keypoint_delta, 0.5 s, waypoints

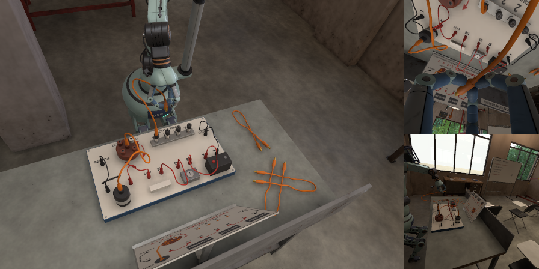R -51 730 679, 15 90 -40, 95 -2 32, 11, tips 0 -17 132, 10 7 130, -8 7 130. Base. Camera 1047, 8 79 61, 99 -10 0

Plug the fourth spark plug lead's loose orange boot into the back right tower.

R500500500511500503490500497t500512493i490493493m508493493 B483417499
